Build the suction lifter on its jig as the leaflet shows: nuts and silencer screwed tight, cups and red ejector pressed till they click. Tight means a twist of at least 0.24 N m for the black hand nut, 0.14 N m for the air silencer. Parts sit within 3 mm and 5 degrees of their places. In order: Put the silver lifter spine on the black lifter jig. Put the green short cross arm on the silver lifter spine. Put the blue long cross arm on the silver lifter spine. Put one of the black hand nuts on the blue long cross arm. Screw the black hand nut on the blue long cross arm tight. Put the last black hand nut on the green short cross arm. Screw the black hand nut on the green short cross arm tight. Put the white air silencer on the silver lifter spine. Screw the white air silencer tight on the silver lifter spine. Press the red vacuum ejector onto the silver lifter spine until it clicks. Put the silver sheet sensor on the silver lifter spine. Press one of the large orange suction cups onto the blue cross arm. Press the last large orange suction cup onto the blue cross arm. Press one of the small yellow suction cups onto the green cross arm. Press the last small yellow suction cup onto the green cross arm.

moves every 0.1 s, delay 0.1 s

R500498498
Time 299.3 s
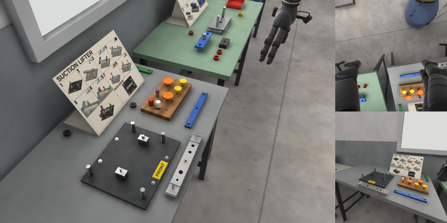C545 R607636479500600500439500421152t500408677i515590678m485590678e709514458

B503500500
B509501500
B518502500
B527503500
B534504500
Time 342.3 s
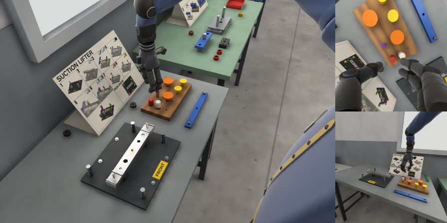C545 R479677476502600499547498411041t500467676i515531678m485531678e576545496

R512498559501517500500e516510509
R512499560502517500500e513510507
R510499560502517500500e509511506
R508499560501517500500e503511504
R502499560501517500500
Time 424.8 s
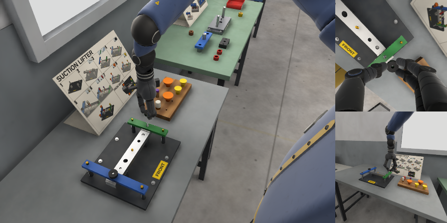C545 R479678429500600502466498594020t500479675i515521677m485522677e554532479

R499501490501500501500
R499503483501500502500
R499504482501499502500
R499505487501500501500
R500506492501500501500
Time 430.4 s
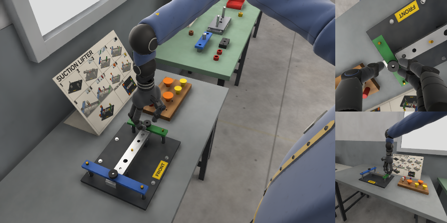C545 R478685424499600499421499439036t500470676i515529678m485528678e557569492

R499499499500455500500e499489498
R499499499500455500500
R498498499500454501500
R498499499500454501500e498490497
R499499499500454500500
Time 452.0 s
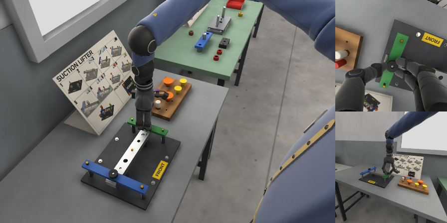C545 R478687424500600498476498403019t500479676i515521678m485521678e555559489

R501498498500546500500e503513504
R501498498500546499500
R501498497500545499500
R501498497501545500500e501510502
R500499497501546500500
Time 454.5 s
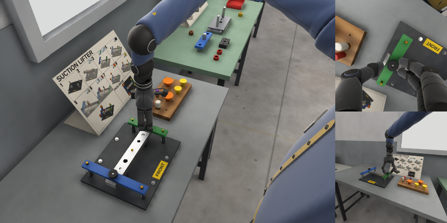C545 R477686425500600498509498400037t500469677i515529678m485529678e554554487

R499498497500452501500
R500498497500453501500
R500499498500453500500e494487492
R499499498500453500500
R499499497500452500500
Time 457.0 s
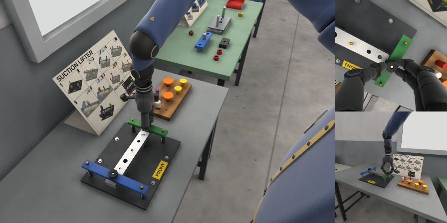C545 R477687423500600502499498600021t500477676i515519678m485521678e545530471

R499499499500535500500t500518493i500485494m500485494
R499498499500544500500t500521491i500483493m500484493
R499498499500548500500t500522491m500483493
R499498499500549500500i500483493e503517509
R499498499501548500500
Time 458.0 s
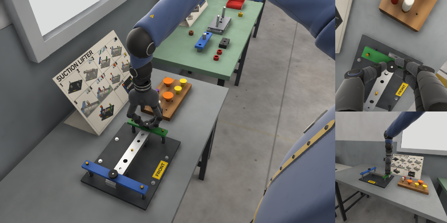C545 R477687424501600500599499488019t500478676i515519677m485521677e550549483

R500499500501548500500
R500499499501547500500
R500498499500545500500e504509505
R500499500500544499500e503502503
R500499500500544499500
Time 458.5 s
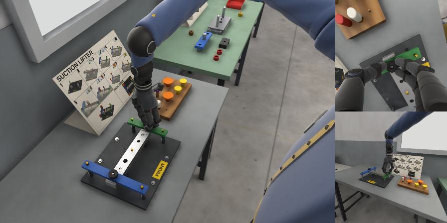C545 R477687424500600499552499415019t500478675i515519677m485521677e553555487

R500498499500545500500e505512506
R500498500500546500500
R500498499500547500500e504513505
R500498499500546500500
R500498499500546500500t500520491i500482493m500481493
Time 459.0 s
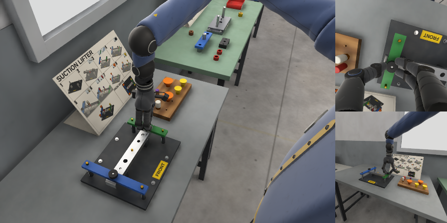C545 R478687424499600498468498405019t500478675i515518677m485521677e555561489

R500498500501544500500e502510503
R499498500501539499500e499501500
R498499500500533500500i500485494m500478491e500497499
R498499502500527500500i500489495m500477491
R498498502500520500500
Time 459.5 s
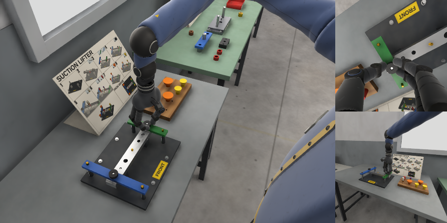C545 R479687423499600499416498445017t500478675i515513676m485523678e555563490

R498499502501513500500
Ri500492496
hold
R498499504500501500500
Ri500494497m500476491
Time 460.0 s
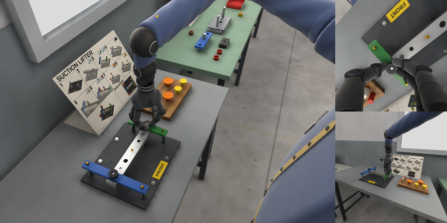C545 R479687423499600499408498462017t500478675i515512676m485523678e555565490

Ri500490495m500480493
R498499503501507500500
R498499503501517500500e500499500
R499499503500524500500t500522491i500490496m500478493e499487497
R499498504500526500500
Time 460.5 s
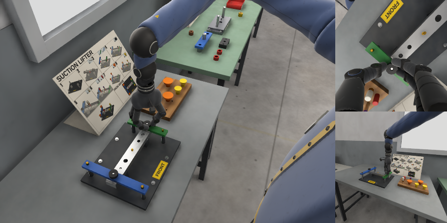C545 R478687422498600499403498477015t500479675i515509675m485524678e555565490

R499498505501520499500e501496500
R499499505501511499500
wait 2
R500499506t500516494i500496498m500482495
Rt500506498i500499499m500494499
Rt500499500i500501500m500501500
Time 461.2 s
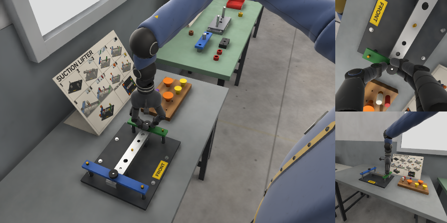C545 R478687422498600500400498499015t500478676i515506675m485525678e554561489

Rt500498500i500502500m500502500
R500499506500501500500t500497500i500504500m500503500
Rt500496500i500505500m500504500
Rt500492501i500519502m500506501
Rt500490501i500524502m500506500
Rt500490501i500528503m500506500
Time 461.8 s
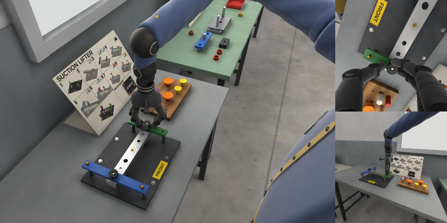C545 R478687422498600499400498500022t500474675i515509674m485529678e555562489

Rt500498501i500520502m500501500
Ri500504501m500496500
Rt500502501i500495501
Rt500502500i500492500
Rt500502500
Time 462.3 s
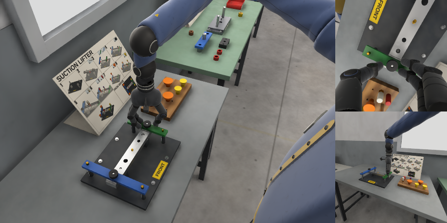C545 R478687424498600500400498501040t500468677i515532678m485530678e555561489

hold
hold
R500494498i500499500
R500486499500499500500t500501500
R502475505500495500500
R504468512500489500500t500501500
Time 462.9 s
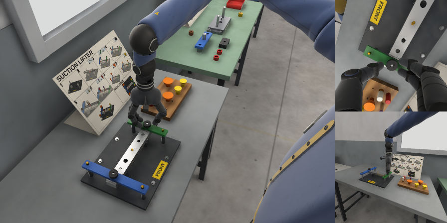C545 R478684424499600500400499500037t500470677i515529678m485529678e556560489

R505469522500479500500t500504499i500498500m500498500e522475506
R507475531501470500500t500501500
R508484536501465500500t500503499m500498499
R508493538500463500500t500499500m500499500
R508498539500462500500e525493509
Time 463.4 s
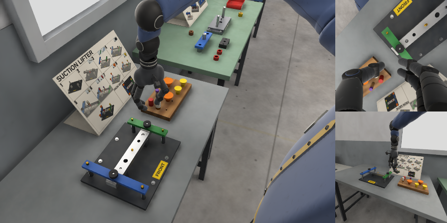C545 R481670438498600500410498457032t500472676i515527678m485527678e568548493

R509501538501461500500e521493507
R509506534501461500500e517498506
R507512532501462501500e514502506
R506518527501465501500e509506505
R505524520501469501500e503510504
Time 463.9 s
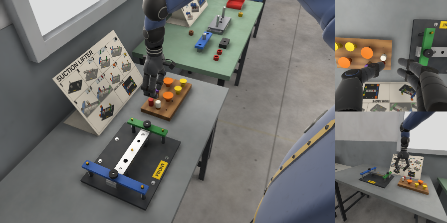C545 R486674459499600499463498407033t500472676i515527678m485527678e580546497

R503525511502477500500
R501520503501486500500
R500513498501493500500
R501507498
R501503498
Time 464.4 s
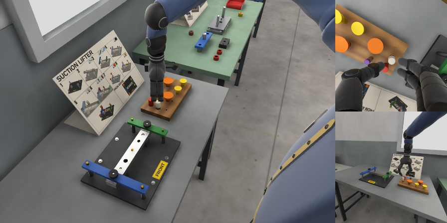C545 R487686465500600499500499400033t500471676i515527678m485527678e579550498

R501501499500500501500
hold
hold
hold
R499507497501500499500t500504500i500497500m500497500
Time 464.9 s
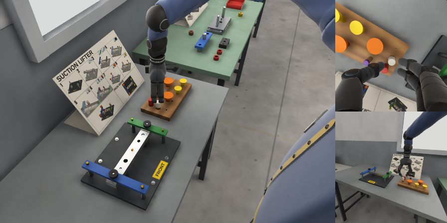C545 R487687465499600499500499400033t500471676i515527678m485527678e579551499

R500515497502500499500t500505499i500496499m500496499
R500518498t500502500i500498500m500497500
R501517498t500505499i500496499m500496499e494510500
R501513499t500511497i500491498m500491498
R500509498t500501500i500499500m500499500
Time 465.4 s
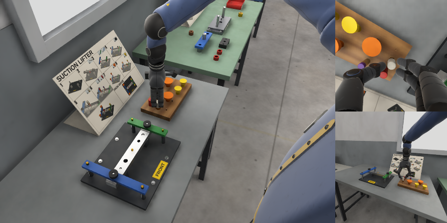C545 R487695465500600501500501400025t500476676i515524677m485523677e575555498

R500505498t500496501i500503501m500503501
Rt500493502i500505502m500505502
Rm500503501
Rt500503501i500497501m500497501
Ri500495500m500495500
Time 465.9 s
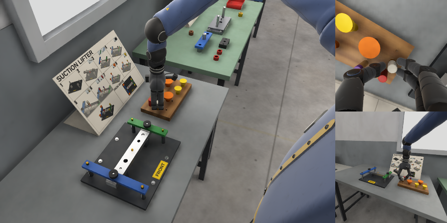C545 R487698465500600501500501400026t500475676i515524678m485523678e575557498

Rt500505500i500494500m500494500
Rt500506500i500494500m500494500
Rt500505498i500496498m500496498
Rt500513495i500490496m500490496
Rt500520490i500485493m500485493
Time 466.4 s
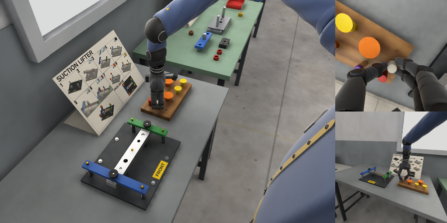C545 R487698465499600501500501400015t500480677i515518679m485518679e575557498

Rt500517492i500487495m500487495
Rt500517493i500486495m500486495
Rt500517493i500485495m500485495
Rt500518492i500485494m500485494
hold
R500497499
R500493499t500517493i500486495
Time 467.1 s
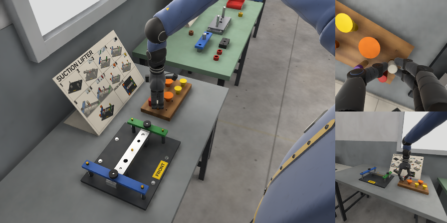C545 R487698465499600501500501400012t500482676i515517678m485517678e575557498

R500488498
R500484498
R500482498
R500488499
R501495499t500516493i500487495m500486495
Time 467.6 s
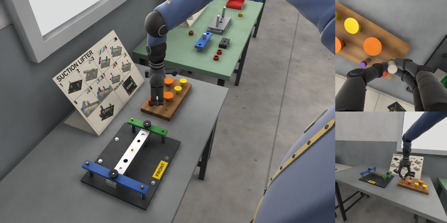C545 R487691465499600501500501400012t500482676i515517678m485517678e576554498

hold
R500499499
R500498499
R500492498
R500485498500499500500
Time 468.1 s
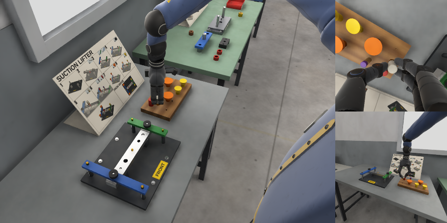C545 R487690465500600501500501400012t500482676i515517678m485517678e577553498

R499476495500494500500e501485496
R497470491501487500500
R494470484501478500500
R492476477500469499500
R490484475500464499500e483483487
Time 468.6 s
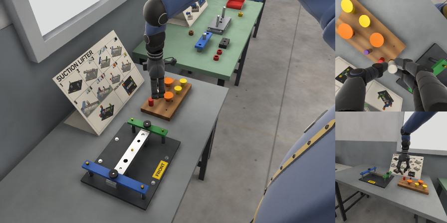C545 R485677460499600501527502404012t500482676i515517678m485517678e577544496

R489490474500461500500e483484487
R490495473500459500500e482488487
R491497474500459500500e482490487
R491497475500459500500e483491488
R492498475500459500500e483492487
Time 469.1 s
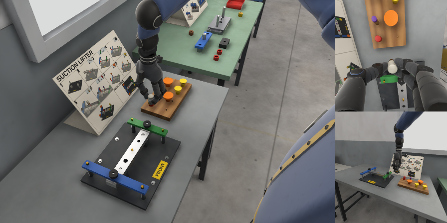C545 R480674446499600501586502449012t500482676i515517678m485517678e567535488

R492499476500459500500e483491486
R492498477500459500500e484495488
R491498477500459500500e487507496
R492499478500459500500e487508496
R492499478500459500500e484498489
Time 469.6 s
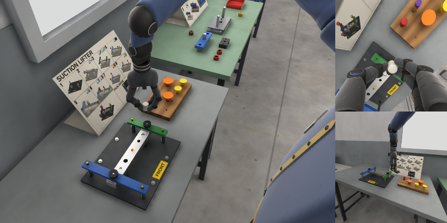C545 R475674433499600501596501527012t500482676i515517678m485517678e558532481

R491498476500460500500e483491484
R491498475500459500500e482491482
R492498476500459500500e482491481
R492499476500459500500
R491499475500459500500
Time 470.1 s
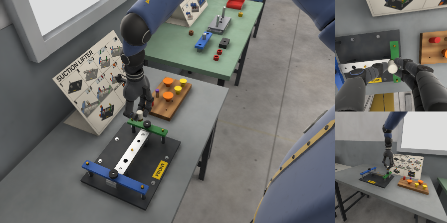C545 R470674421499600501549500587012t500482676i515517678m485517678e548527471

R490499475501459500500
R489500473500459500500e478490473
R490501471500460499500e478491472
R490502471500463499500
R492505477500472500500
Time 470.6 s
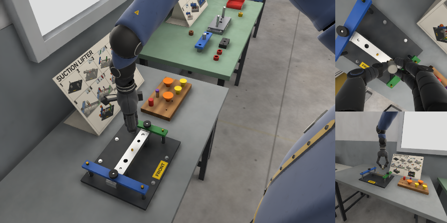C545 R465674408500600501480499598012t500482676i515517678m485517678e536521457

R494507483500481500500
R498507491500490500500
R500505496500496501500
R500503499
hold
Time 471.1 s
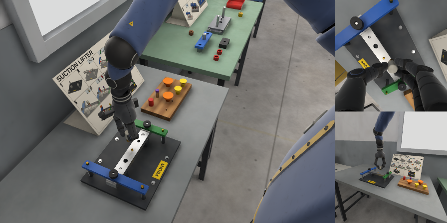C545 R462678401500600502449498586012t500482676i515517678m485517678e530521450

hold
R500499498
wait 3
R504501489501500499500
R508503481502500499500
R507505481503500500500
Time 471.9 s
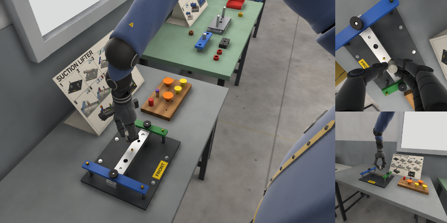C545 R463679399500600502450498586012t500482676i515517678m485517678e529522449

R505507487
R503508493501500500500
R502509497t500515494m500486494
R500509498
R500508499
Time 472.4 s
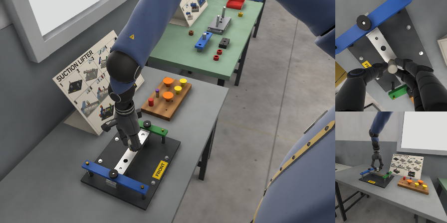C545 R465684394500600505450496586012t500482676i515517678m485517678e525524445

R500504499
hold
hold
R500500498501509500500t500518493i500485494m500484494e497504499
R499500498501521500500t500519492i500484494m500483493
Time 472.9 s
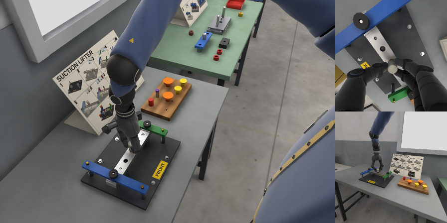C545 R465686394500600505450496586012t500482676i515517678m485517678e524526446

R498500498500535500500
R498500498500546500500e500520514
R498500499500550499500
R497500499500551499500
R498500499501551500500e502522516
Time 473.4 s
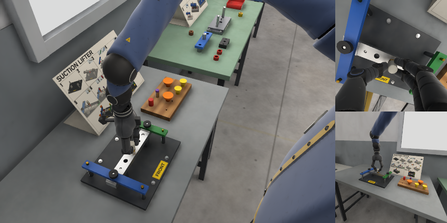C545 R465686394504600503516496599012t500482676i515517677m485517678e524533451

R498500500501552500500
R498500500500552500500
R498500501500552500500e506523518
R499501501500550499500
R499500501500549499500
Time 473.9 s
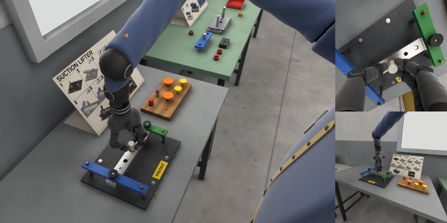C545 R464686395505600499591496542012t500482676i515517678m485517678e527544461

R500500501500549500500e509521517
R500500501501549500500
R500500501501548500500
R501500501500548500500e508521514
R501500501500548500500t500517493
